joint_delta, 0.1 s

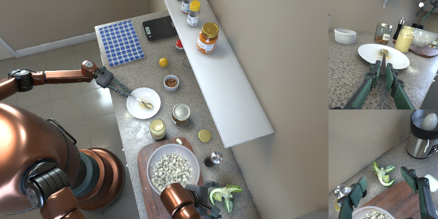R joints -46 66 72 110 -124 91 48, 247 -787 270, 26 -58 -77, -93 -37 -3, 92. L joints 45 24 -65 62 -29 46 -110, 562 -142 28, -5 -98 -18, -100 5 -1, 17. Torso joints 484. Camera 177 -589 1156, 32 17 -93, 47 -88 1

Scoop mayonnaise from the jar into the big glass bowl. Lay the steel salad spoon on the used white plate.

R534504441531505468528500 L501503500502500502501518
